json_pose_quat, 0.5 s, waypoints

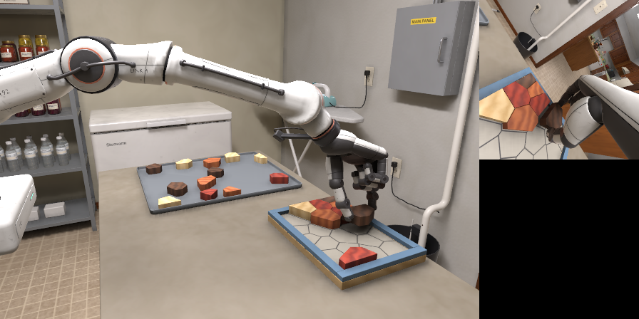R 912 -272 916, 7 -34 -94, 98 19 0, 40, tips 21 25 177, 21 109 178, 9 63 92, -14 60 82, -31 58 74. Base. Camera 382 -844 1283, 35 88 -32, 93 -38 -2
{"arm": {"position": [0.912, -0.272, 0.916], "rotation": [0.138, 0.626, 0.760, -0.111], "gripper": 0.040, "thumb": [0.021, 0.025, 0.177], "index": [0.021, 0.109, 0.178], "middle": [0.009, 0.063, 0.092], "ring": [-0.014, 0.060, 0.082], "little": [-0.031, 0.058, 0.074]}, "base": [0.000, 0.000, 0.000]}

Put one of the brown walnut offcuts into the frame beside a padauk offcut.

{"arm": {"position": [0.913, -0.270, 0.896], "rotation": [0.137, 0.626, 0.760, -0.108], "gripper": 0.024, "thumb": [0.020, 0.031, 0.176], "index": [0.022, 0.102, 0.178], "ring": [-0.015, 0.060, 0.082], "little": [-0.030, 0.058, 0.075]}}
